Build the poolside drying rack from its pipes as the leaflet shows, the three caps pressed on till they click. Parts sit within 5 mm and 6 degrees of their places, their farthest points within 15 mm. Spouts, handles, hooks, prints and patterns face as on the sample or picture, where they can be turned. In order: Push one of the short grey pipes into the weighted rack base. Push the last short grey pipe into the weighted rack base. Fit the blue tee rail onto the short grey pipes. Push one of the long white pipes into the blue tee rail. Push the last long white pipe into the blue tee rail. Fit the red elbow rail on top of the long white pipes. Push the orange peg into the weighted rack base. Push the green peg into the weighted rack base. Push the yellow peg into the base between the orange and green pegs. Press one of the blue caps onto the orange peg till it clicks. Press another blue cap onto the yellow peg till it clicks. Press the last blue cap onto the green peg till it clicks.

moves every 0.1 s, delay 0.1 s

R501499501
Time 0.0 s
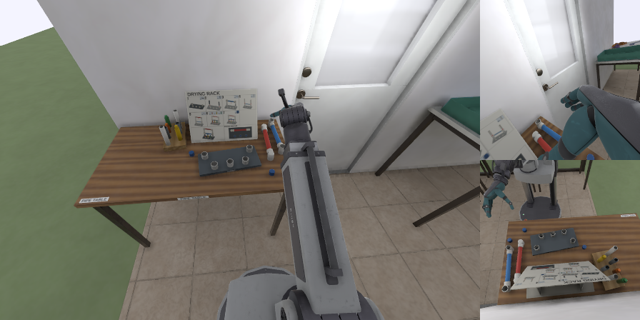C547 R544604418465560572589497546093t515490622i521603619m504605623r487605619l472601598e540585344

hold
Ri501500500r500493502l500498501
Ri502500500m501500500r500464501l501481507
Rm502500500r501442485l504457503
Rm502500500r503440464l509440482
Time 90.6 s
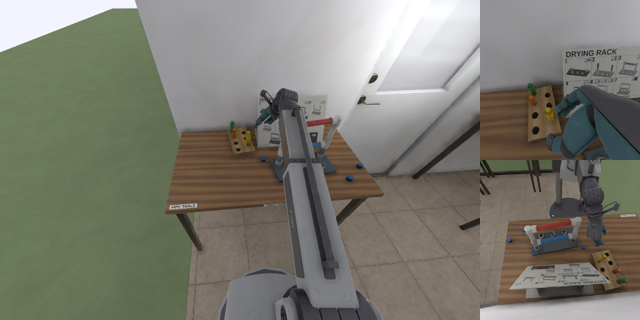C548 R517636435441581493531531590041t515519622i524575623m507576622r491532578l482532570e543593388

B491512500
B496505500
hold
hold
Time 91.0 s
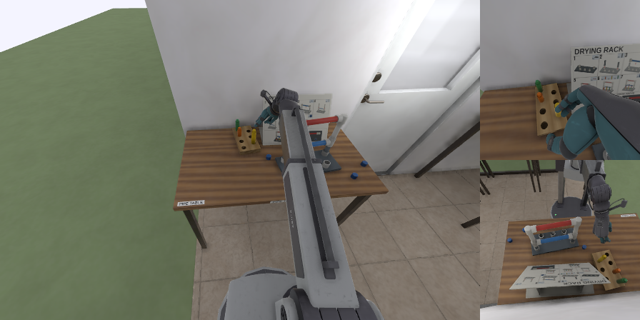C547 R522633437441581493531531590041t515519622i524575623m507576622r491532578l482532570e548589390

hold
hold
hold
R500500501
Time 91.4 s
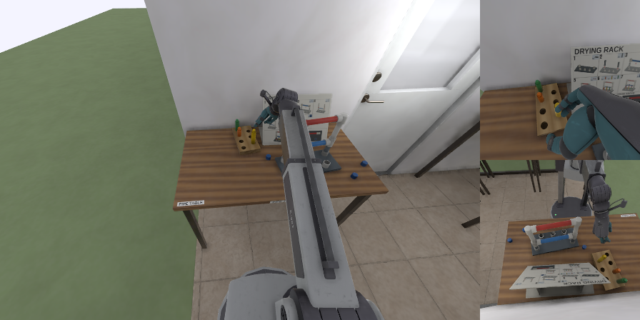C548 R522636435441581493531531590041t515519622i524575623m507576622r491532578l482532570e547592388

R497503504501503500500
R493507508502506501500
R489511511503509501500
R487514513504512501500
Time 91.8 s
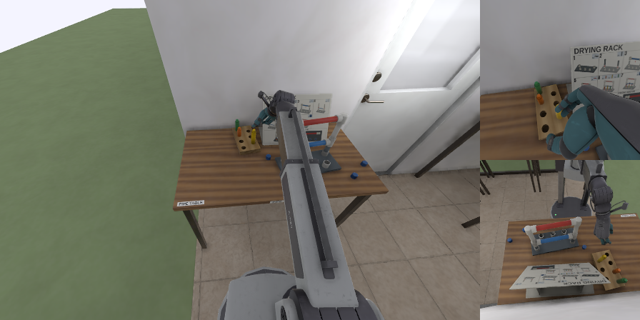C548 R519638438440580498536529589041t515519622i524575623m507576622r491532578l482532570e545594388

R486516515506515500500
R485516514506516500500
R486515513506517500500
R486514513507517500500
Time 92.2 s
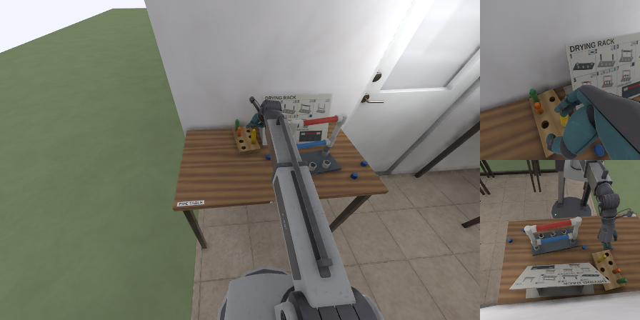C548 R513645444441579517554523581041t515519622i524575623m507576622r491532578l482532570e535602387

R486514512507517500500
R486513512506517499500
R487513512506517498500
R487513512506516498500
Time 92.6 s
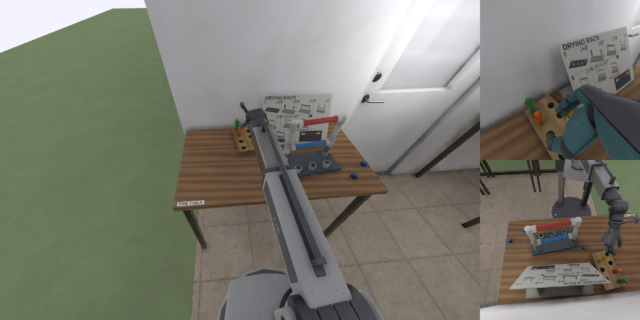C548 R507651450449577538573515567041t515519622i524575623m507576622r491532578l482532570e522610386

R486515513506517498500
R486515513506517498500
R487517514505517498500
R488518515505516497500
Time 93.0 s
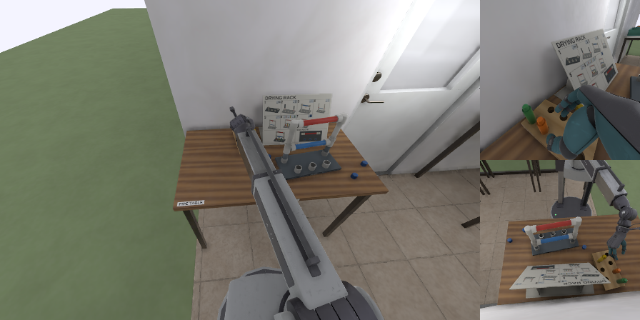C547 R501654458463574556587507548041t515519622i524575623m507576622r491532578l482532570e507616390

R490520516505515497500
R493520515504512498500
R496517512502509498500
R498513509501505499500
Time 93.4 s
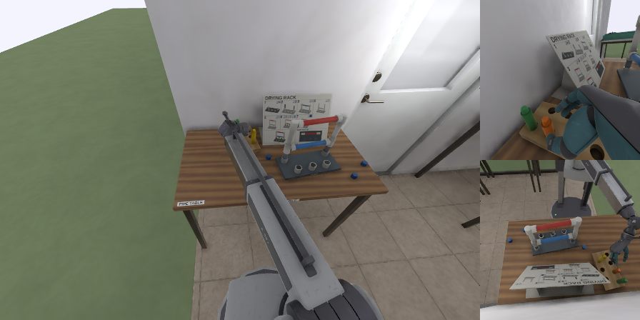C547 R498663464478571567595501530041t515519622i524575623m507576622r491532578l482532570e494626397

R500507505501502500500
hold
hold
hold
hold
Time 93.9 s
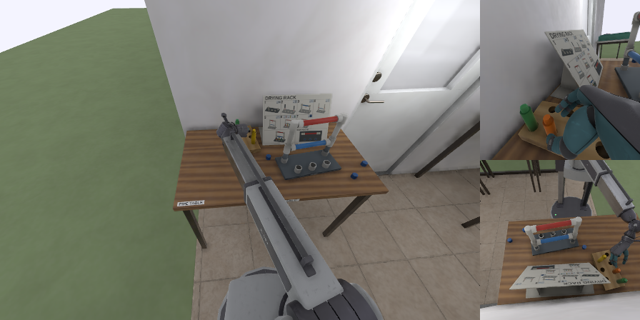C547 R497666466481571568596500527041t515519622i524575623m507576622r491532578l482532570e491630399

hold
hold
R501499501
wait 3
R502502508
R503506516t500501500i500498500m500499500
